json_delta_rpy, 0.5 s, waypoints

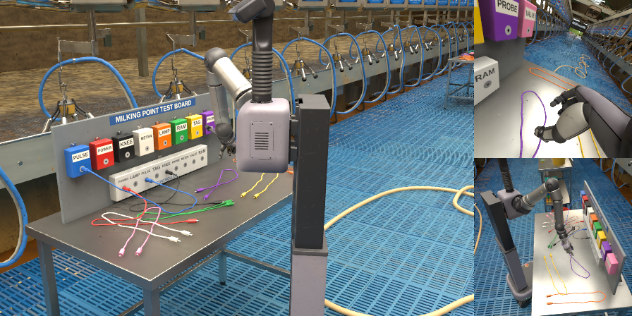R 229 -533 926, 35 -29 -89, -63 -78 1, 29, tips 13 11 105, 13 68 106, 5 37 62, -8 33 55. Base. Camera -14 1433 1530, 9 -95 -30, -100 -10 0

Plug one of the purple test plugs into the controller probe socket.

{"arm": {"position": {"x": 35.0, "y": 53.6, "z": -20.0}, "rotation": {"roll": -3.7, "pitch": -5.3, "yaw": 44.4}, "grip": 0.37, "thumb": {"thumb_x": -0.1, "thumb_y": 0.3, "thumb_z": 0.0}, "index": {"index_x": 0.1, "index_y": -0.3, "index_z": 0.1}, "middle": {"middle_x": 0.0, "middle_y": 0.0, "middle_z": 0.1}, "ring": {"ring_x": 0.0, "ring_y": 0.4, "ring_z": -0.2}}, "base": {"forward": 0.0, "left": -0.3, "turn_left": 0.0}}
